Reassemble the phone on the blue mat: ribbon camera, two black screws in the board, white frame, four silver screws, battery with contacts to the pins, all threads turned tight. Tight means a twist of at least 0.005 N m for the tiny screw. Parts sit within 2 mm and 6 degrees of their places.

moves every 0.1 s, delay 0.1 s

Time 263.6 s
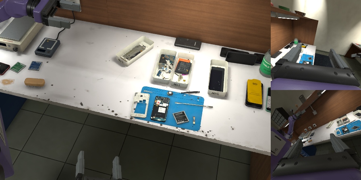C549 R471708369491507599592540506094e405710271 L445672488597507478478498402094e318709506

hold
R500502500 L500502500
R500507500e500507500 L500507500e500507500
R500515500e500516500 L500515500e500515500
R500523500e500523500 L500524500e500523500
R500530500e500526500 L500530500e499528498
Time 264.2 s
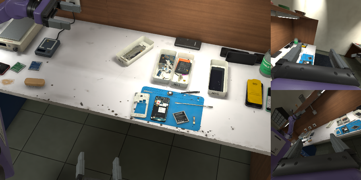C549 R471710369491507599592540506094e405712271 L445674488597507478478498402094e318711506

R500531500e500527500 L500531500e499529498
R500530500e500527500 L500529500e499528499
R500528500e500527500 L500528500e500527499
R500527500e500526500 L500526500e500526500
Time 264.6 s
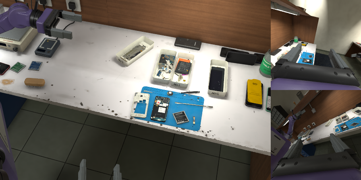C549 R471721369491507599592540506094e404722271 L445684488597507478478498402094e318721505

R500525500e500526500 L500525500e500526500
R500524500e500526500 L500524500e500525500
R500524500e500525500 L500524500e500525500
R500524500e500524500 L500524500e500524500
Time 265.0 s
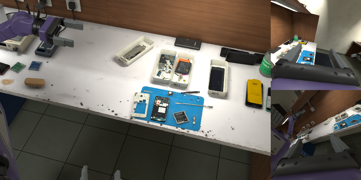C549 R471730369491507599592540506094e404731271 L445694488597507478478498402094e318730505

R500523500e500524500 L500523500e500524500
R500520500e500523500 L500520500e501522502
R500513500e501519499 L500513500e502517503
hold
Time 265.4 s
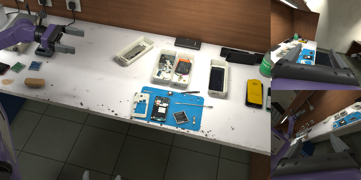C549 R471738369491507599592540506094e404740271 L445702488597507478478498402094e318738505

hold
hold
hold
hold
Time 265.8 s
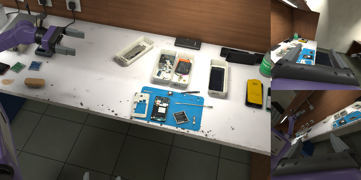C549 R471740369491507599592540506094e405742271 L445703488597507478478498402094e318741506

B500500499
B500500492
B500500478
R500500499 B500500460
L501500499 B500500445
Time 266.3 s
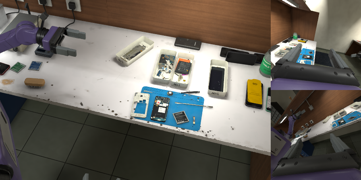C549 R470740367493507600592540504094e402742270 L447703486597507476476498403094e321741507

R500500498 B500500434
L501500499 B500500428
B500500425
B500500427
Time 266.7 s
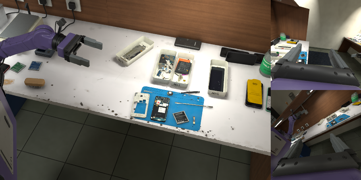C549 R465740348511507599591540487094e381742265 L463703469591507459459498409094e343740513

B500500433
B500500443
B500500456
B500500472
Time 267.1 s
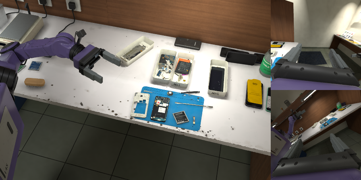C549 R456740329529507595587540470094e357742264 L477703448581507442442498418094e368740514

R500500501 L499500501 B501500489
R501500502 L499500502 B506500499
B515500502
B527500501
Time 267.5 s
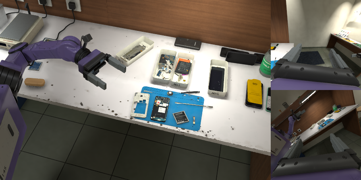C549 R454740325534507594585539466094e352742264 L481703443578507438438498421094e375740514

B538500501
B547500501
R501501500 B555500502
B562500502
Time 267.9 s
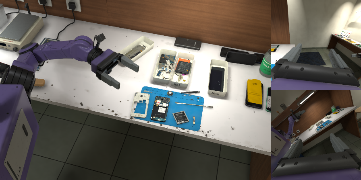C549 R468740325534507594585540466094e366742264 L495703443579507439439498421094e388741513

B567500502
B570500501
B572500502
B573500502
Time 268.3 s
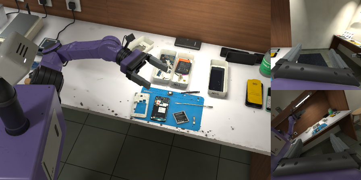C549 R495740325534507594585540466094e393742263 L521703443579507439439498421094e414741513

B571500502
B567500501
B562500501
B555500501
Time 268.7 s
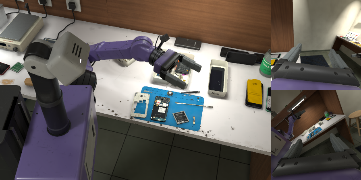C549 R525740325533507594586540467094e423742263 L550704443579507439439498421094e442741512

B547500501
B538500501
B528500501
B517500501
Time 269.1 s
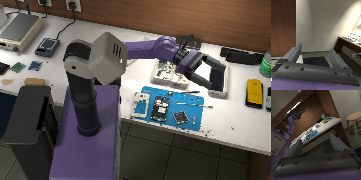C549 R545740325533507594586540467094e443742262 L570704443579507439439498420094e462741512

B506500501
B500500506
B499500515
B500500527
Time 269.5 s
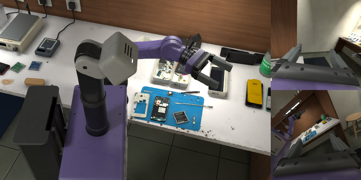C549 R549740325532507594586540468094e448742262 L574703444580507440440498420094e466741512

L501501501 B500500538
B500500548
R500499501 B500500557
L499500501 B500500564
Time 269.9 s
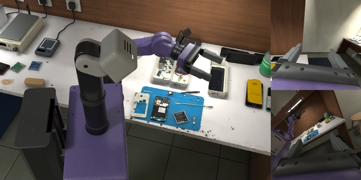C549 R554740335523507597589540476094e460742262 L567703455585507448448498415094e453741512

R501500501 B500500571
B500500576
L499500501 B500500581
B500500583
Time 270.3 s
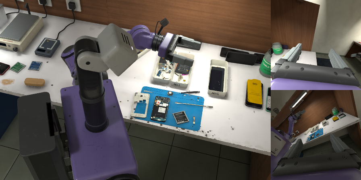C549 R562740355504507600592540494094e484742265 L551703475594507466466498406094e428741509

B500500585
B500500586
B500500585
B500500583
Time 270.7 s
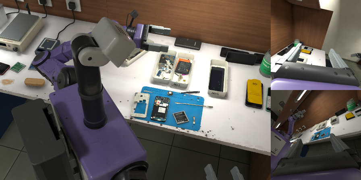C549 R566740381480507598590540516094e512742275 L527703495599507489489498401094e399741498

B500500579
B500500574
B500500567
B500500559
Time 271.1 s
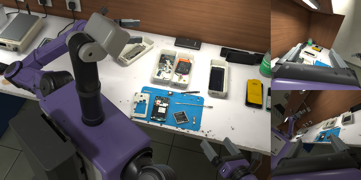C549 R564740405458507591584540536094e535742290 L500703508599507512512498401094e375741482

L501500499 B500500551
B500500542
B500500532
R500500499 L501500500 B500500521
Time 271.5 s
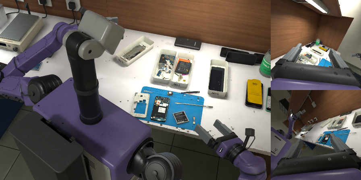C549 R560740421445507583578540548094e549742303 L481703513596507526527498404094e361741469

B500500510
R501500498 L502499500
R501500499
hold
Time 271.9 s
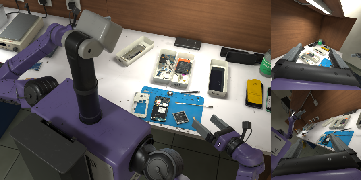C549 R558740425442507581576540551094e552742306 L476703514595507530530498405094e358741465

hold
L499500500
hold
hold
hold
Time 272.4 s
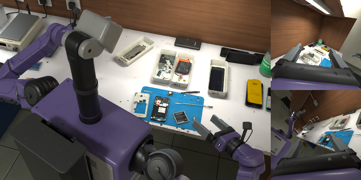C549 R559740425442507581576540551094e552742306 L476703513595507530530498405094e358741465

R505501501496503498496 L509505502498499503500
R509503502492507497490 L519511503497497506500
R514504504489510495500 L529519501495495510500
R516505504487511494492 L534525497494494511500e504445532
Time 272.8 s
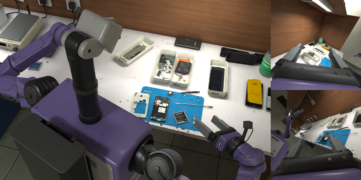C549 R561740425446513583579541545084e552741306 L480706514594512532532497405094e358737468

R519506504486512494500 L539531490493494513500
R521507504484513493491 L542537484492494514500
R524507505483515493500 L542541479491493516500
R527507505482515492490 L539543475491493516500
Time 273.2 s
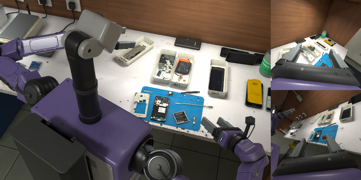C549 R567742427460532586588540526067e553736304 L494717511588529536540494408094e361715480

R529507504482516492500 L536544472491492517500e562422532
R529508504481516492490 L535544469490492517500
R529507504481517492500 L533544467490492517500
R529507503480517492492 L532544465490492518500
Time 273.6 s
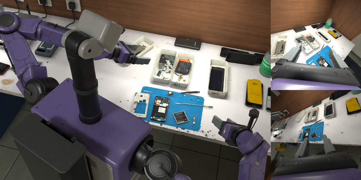C549 R577745428481554582594535500047e558728305 L507732501576551540550493413094e381687492

R528506502481517491500 L530544463491493518500
R527506501481516491493 L529544462491493517500
R525505501482515492500 L527544461491493516500
R522505501483515493495 L525542462491493515500
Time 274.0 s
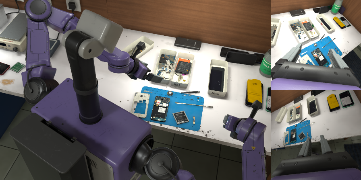C549 R587748429502572569594522474032e566721309 L517748489560570540559495419094e411674496

R519504500484514493500 L521537464492494514500
R516503499486513493497 L516532467492495513500
R514502499487511494500 L509525471493496511500
R511502499488510495500 L504519476494496509500
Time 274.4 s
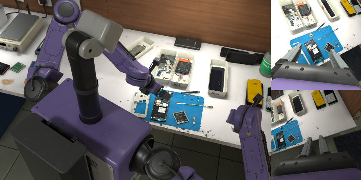C549 R594749429519583553590508456024e574715317 L525761476544582536565498424094e435674494

R507501500 L500511485497497506500
R503500500496503498500 L499504493498499503500
hold
hold
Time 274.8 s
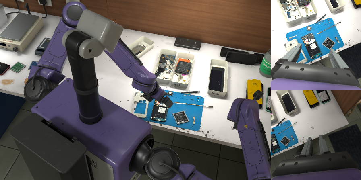C549 R596749429525587543586500449024e578713322 L525764471537587534568500426094e443676492

L500500501500500500500
hold
L501501500500501500496
L504502498500508502500
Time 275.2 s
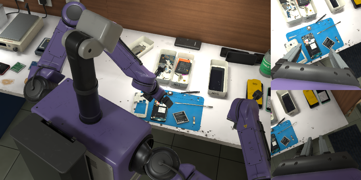C549 R596749429525587543586500450024e578713322 L525764471537587534568500426093e443676492

L508504497499515504496
L511505496498523506500
L513506495498527507493
L516507493498532508500
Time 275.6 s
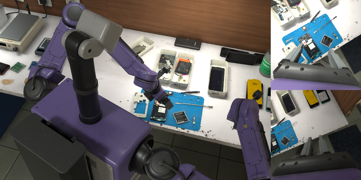C549 R596749429525586543586500450024e578713322 L528766470538589525552502415079e443677493

L518509492497534509492
L521510491497537510500
L522511491497539510490
L525511490498542508500
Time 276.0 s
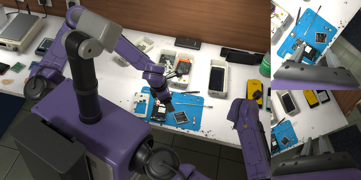C549 R596749429525586543586500450024e578713322 L534769467534594507513503401061e445682495

L526512490498544506491
L527512490499545504500
L527512491500546502491
L527512491500546500500
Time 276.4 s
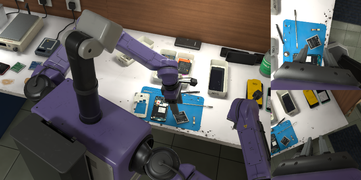C549 R596749429525586543586500450024e578713322 L543773464525596490462500408043e453691494

L527512492500546499492
L524511492500545499500
L522510493500544499494
L519509494500541499500
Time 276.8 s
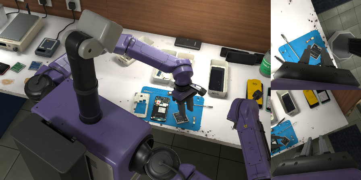C549 R596749429525587543586500450024e578713322 L553777461516596478419500442029e463700490

L517508495500539499496
L514506496500536499500
L511505496500533499500
L509504498500529500500
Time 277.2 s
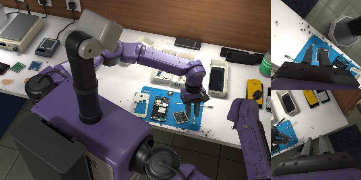C549 R596749429525587543586500450024e578713322 L558780459504596472401500484025e473707481

L507504498501525500500
L505502499501517500500
L502501499500508499497
hold
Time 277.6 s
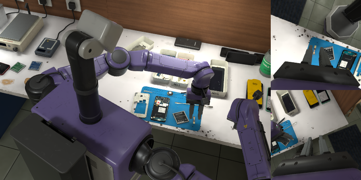C549 R596749429525587543586500450024e578713322 L561781458497596473401500512025e480711471

hold
hold
hold
hold
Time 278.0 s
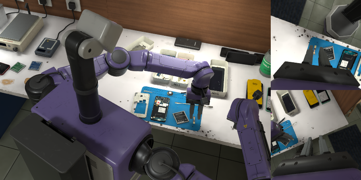C549 R596749429525586543586500450024e578713322 L561781459497596472401501512022e480711471

L501506499501501500496
L501512497501501500493
L501517495
L500516496500501500500
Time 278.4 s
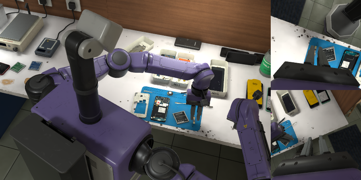C549 R596749429525586543586500450024e578713322 L561784458497596473401500513015e481712470

L500514498
L499512499500501500500
L500508500
L500504500
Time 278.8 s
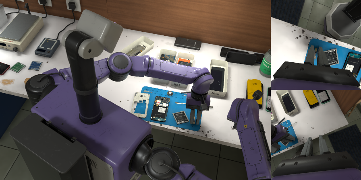C549 R596749429525586543586500450024e578713322 L561789457496596473401500514015e481716469

hold
hold
hold
L500500500500500500497
hold
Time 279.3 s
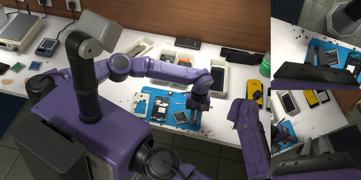C549 R596749429525586543586500450024e578713322 L561789457496596473401500514015e482716468

L500500500500500500497
hold
L499500500500500500497
hold
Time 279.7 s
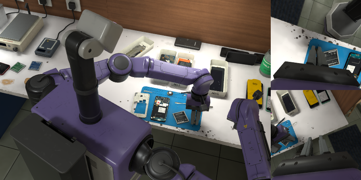C549 R596749429525586543586500450024e578713322 L561789457496596473401500514008e482716468

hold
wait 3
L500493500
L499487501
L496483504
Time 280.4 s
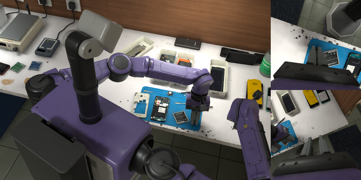C549 R596749429525586543586500450024e578713322 L561789457496596473401500514007e482716469

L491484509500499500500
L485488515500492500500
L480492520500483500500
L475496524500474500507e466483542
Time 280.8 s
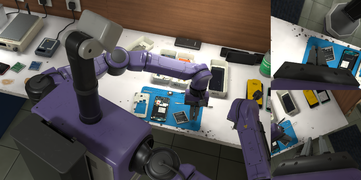C549 R596749429525586543586500450024e578713322 L559784460497596473401500512008e478711474

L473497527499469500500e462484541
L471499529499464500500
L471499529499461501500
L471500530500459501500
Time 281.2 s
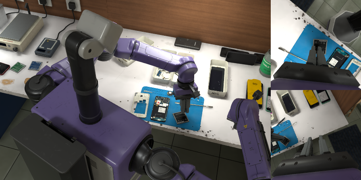C549 R596749429525586543586500450024e578713322 L550783469507596474403501477008e466706489

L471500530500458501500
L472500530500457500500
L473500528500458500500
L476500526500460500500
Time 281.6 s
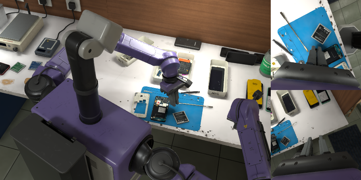C549 R596749429525586543586500450024e578713322 L540783479519596480426500433008e451702498

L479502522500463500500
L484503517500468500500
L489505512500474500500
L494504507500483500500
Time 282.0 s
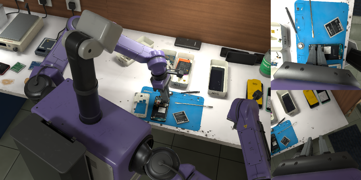C549 R596749429525586543586500450024e578713322 L532783487526596490464501407008e441698502

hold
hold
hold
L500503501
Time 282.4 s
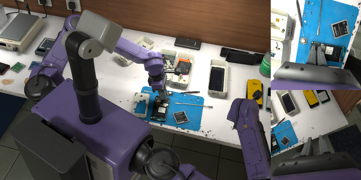C549 R596749429525586543586500450024e578713322 L530784489527596494478501402008e439697502

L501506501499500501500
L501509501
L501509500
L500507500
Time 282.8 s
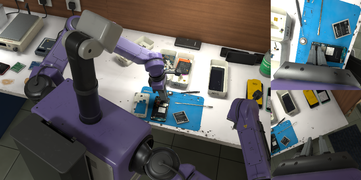C549 R596749429525586543586500450024e578713322 L531786490526596494478499402008e440699502

L500505500
L499503500
L500503500
hold
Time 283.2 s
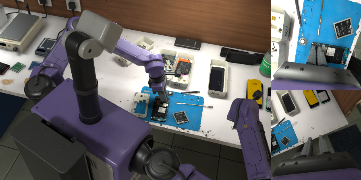C549 R596749429525586543586500450024e578713322 L531788490526596494478500402008e441700502

L500502500
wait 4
L500501501
hold
L500501502
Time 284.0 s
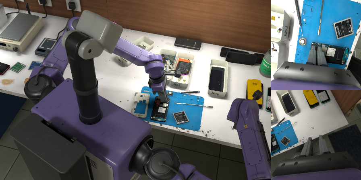C549 R596749429525586543586500450024e578713322 L531788490526596494478500402008e441700502

L500501501
L500501500
hold
L499501498
hold
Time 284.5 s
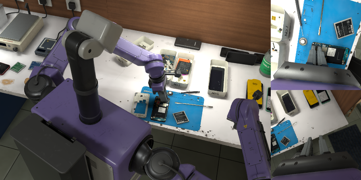C549 R596749429525586543586500450024e578713322 L531788490526596494478500402008e441700502

L499501498
hold
L499501498
hold
hold
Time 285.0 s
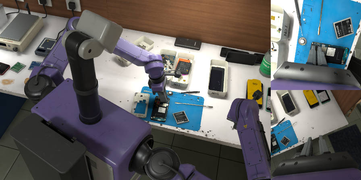C549 R596749429525586543586500450024e578713322 L531788489526596494478500402008e441700502

L500501499
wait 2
L499501500
hold
L499501501
L499501502500500500500
hold
L500501503
L500501503
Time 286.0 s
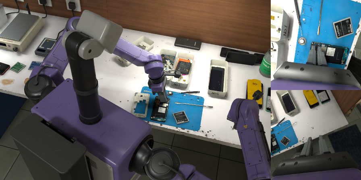C549 R596749429525586543586500450024e578713322 L530788489527596494478500403008e440700503

hold
L500501503
hold
hold
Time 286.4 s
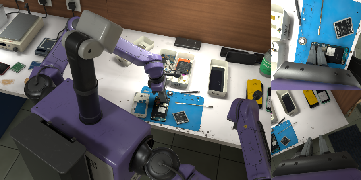C549 R596749429525586543586500450024e578713322 L530788490527596494478500403008e440700503

hold
L501501501
L502501500
L503501499
hold
